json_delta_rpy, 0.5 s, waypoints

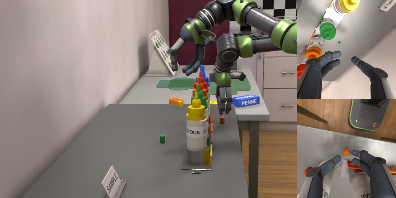R 367 -268 57, -1 5 -100, -27 96 5, 26, tips 0 -22 145, 12 21 147, -12 21 147. L 494 2 254, 38 -2 -92, 77 56 31, 25, tips 0 21 144, 12 -21 146, -12 -22 146. Base. Camera 394 1327 483, 15 -96 -23, -99 -14 -3

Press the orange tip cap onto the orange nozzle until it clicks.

{"right": {"position": {"x": -0.2, "y": 0.1, "z": -5.7}, "rotation": {"roll": 0.0, "pitch": 0.1, "yaw": 0.0}, "thumb": {"thumb_x": 0.0, "thumb_y": 0.1, "thumb_z": 0.7}, "index": {"index_x": 0.0, "index_y": -0.1, "index_z": 0.1}, "middle": {"middle_x": 0.0, "middle_y": 0.3, "middle_z": 0.1}}, "left": {"position": {"x": 68.0, "y": 37.3, "z": -158.3}, "rotation": {"roll": -0.5, "pitch": 24.9, "yaw": -25.5}, "grip": 0.19, "thumb": {"thumb_x": 0.0, "thumb_y": 1.4, "thumb_z": 1.4}, "index": {"index_x": 0.0, "index_y": -0.4, "index_z": 1.6}, "middle": {"middle_x": 0.0, "middle_y": 0.8, "middle_z": 1.6}}, "base": {"forward": -0.1, "left": 0.2, "turn_left": 0.0}}
